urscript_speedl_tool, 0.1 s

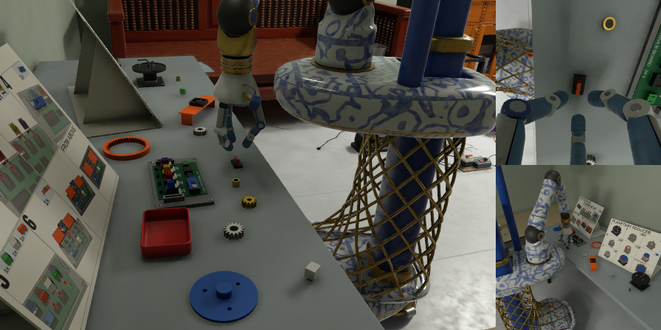R -15 373 821, 0 100 2, -99 0 11, 26, tips 0 -22 147, 18 10 147, -18 10 147. Base. Camera 427, 1 46 89, 100 -3 0

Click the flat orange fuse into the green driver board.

speedl(in_tool([0.004, -0.001, 0.033, 0.00, 0.08, 0.37]), a=5)
rq_move(208)
set_thumb([0.000, 0.000, 0.000])
set_index([0.000, 0.000, 0.000])
set_middle([0.000, 0.000, 0.000])
set_base([0.000, 0.000, 0.00])
